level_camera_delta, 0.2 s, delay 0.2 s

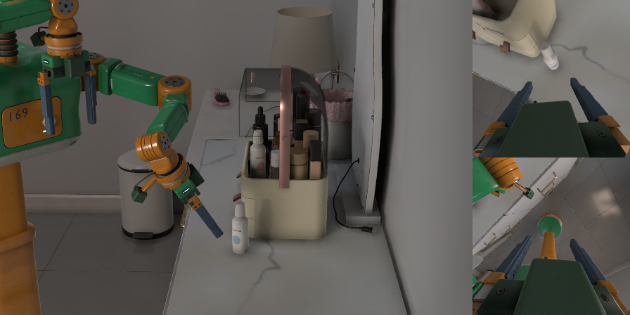R -321 481 1434, 0 100 0, -74 0 -67, 80. L -65 713 1482, 43 84 32, 40 14 -91, 80. Camera 803, 0 36 93, 100 1 0

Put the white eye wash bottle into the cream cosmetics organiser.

R500500500500500500500 L513505496502483469500
